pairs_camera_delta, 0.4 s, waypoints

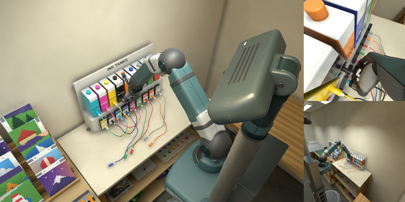R -157 7 1414, -70 54 48, 58 4 81, 0, tips 15 37 106, 19 51 108, 7 44 64. Base. Camera 1197, 1 -68 -74

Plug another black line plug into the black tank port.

position x=-10 y=-10 z=+7 rotation rx=+0.2 ry=+0.1 rz=+0.3 grip=+1 thumb thumb_x=+3 thumb_y=+11 thumb_z=-6 index index_x=+2 index_y=-11 index_z=-7 middle middle_x=+0 middle_y=+0 middle_z=+0 | base forward=+0 left=+0 turn_left=+0.0
